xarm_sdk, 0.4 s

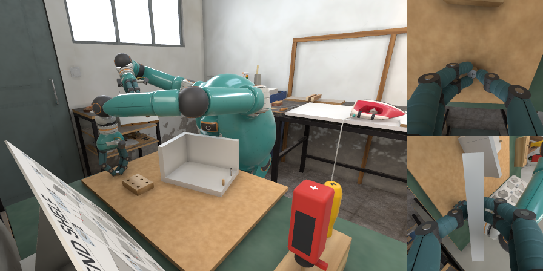R 460 -56 242, 12 70 -70, 7 70 71, 12, tips 0 -14 145, 12 15 146, -12 15 147. L 595 36 33, 0 0 -100, 98 19 0, 3, tips 0 10 146, 12 -12 147, -12 -10 147. Base. Camera 756 781 391, -57 -76 -32, -79 61 -3
right.set_servo_cartesian([460.2, -55.6, 241.8, 134.7, 1.9, 172.1])
right.set_gripper_position(79)
right.move_thumb(0.0, -14.0, 145.1)
right.move_index(11.5, 15.0, 146.1)
right.move_middle(-11.5, 14.7, 146.5)
left.set_servo_cartesian([595.3, 35.9, 32.8, -179.9, 0.1, 100.7])
left.set_gripper_position(23)
left.move_thumb(0.0, 9.8, 145.5)
left.move_index(11.5, -11.6, 146.7)
left.move_middle(-11.5, -10.0, 146.7)
base.move(0.0, 0.0, 0.0)

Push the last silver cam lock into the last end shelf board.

right.set_servo_cartesian([460.1, -55.9, 242.5, 134.6, 1.9, 172.1])
right.set_gripper_position(0)
right.move_thumb(0.0, 10.0, 132.1)
right.move_index(11.5, -4.9, 137.1)
right.move_middle(-11.5, -7.2, 136.5)
left.set_servo_cartesian([594.9, 36.1, 53.9, -179.9, 0.1, 100.7])
left.set_gripper_position(0)
left.move_thumb(0.0, 5.8, 144.0)
left.move_index(11.5, -7.0, 145.3)
left.move_middle(-11.5, -7.0, 145.8)
base.move(-0.1, 0.1, 0.0)
